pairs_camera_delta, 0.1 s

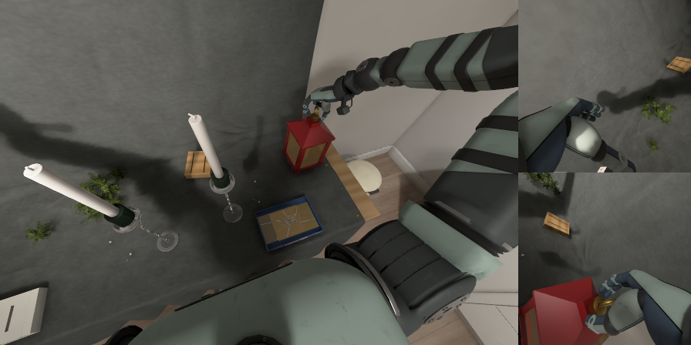R 179 -184 634, 0 52 85, -74 -58 35, 39, tips 12 14 104, 20 65 105, 6 65 105, -9 33 55. L -643 9 187, 0 51 86, 15 85 -51, 81, tips 13 10 103, 18 -89 104, 3 -90 105, -11 -90 102. Base. Head -20 59. Camera 686, 0 -51 -86

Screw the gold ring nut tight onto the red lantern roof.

R: position x=+0 y=+0 z=+0 rotation rx=-0.1 ry=-14.8 rz=-23.7 grip=+1 thumb thumb_x=+0 thumb_y=+1 thumb_z=+0 index index_x=+0 index_y=+1 index_z=+0 middle middle_x=+0 middle_y=+0 middle_z=+0 ring ring_x=+0 ring_y=+0 ring_z=+1 | L: position x=+0 y=+0 z=+0 thumb thumb_x=+0 thumb_y=+0 thumb_z=+0 | base forward=+0 left=+0 turn_left=+0.0
